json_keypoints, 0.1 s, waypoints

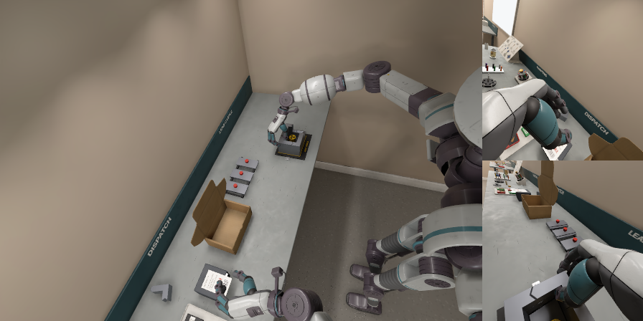R 683 -415 90, -28 17 -94, 74 67 -11, 25, tips 22 36 153, 34 81 154, 9 82 154. L 605 436 365, 71 -44 -55, -53 -85 0, 36, tips 22 -30 153, 34 -86 154, 9 -86 154. Base. Camera 370 550 1204, 35 -54 -77, -92 -35 -17
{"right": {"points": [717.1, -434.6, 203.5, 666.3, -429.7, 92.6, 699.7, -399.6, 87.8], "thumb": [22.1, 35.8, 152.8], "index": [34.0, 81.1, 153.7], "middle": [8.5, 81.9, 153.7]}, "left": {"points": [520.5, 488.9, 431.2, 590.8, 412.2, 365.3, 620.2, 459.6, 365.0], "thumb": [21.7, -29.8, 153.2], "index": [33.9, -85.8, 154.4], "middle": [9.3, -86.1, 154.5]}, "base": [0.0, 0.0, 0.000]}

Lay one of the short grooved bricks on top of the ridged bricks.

{"right": {"points": [718.6, -434.4, 203.2, 671.8, -424.8, 92.0, 694.3, -404.5, 88.5], "thumb": [27.6, 67.1, 141.5], "index": [30.9, 65.0, 148.1], "middle": [8.5, 66.5, 147.3]}, "left": {"points": [521.3, 489.2, 432.6, 591.6, 412.8, 366.2, 621.0, 460.1, 366.4], "thumb": [21.9, -29.7, 153.3], "index": [33.9, -86.5, 154.4], "middle": [9.3, -86.0, 154.8]}}
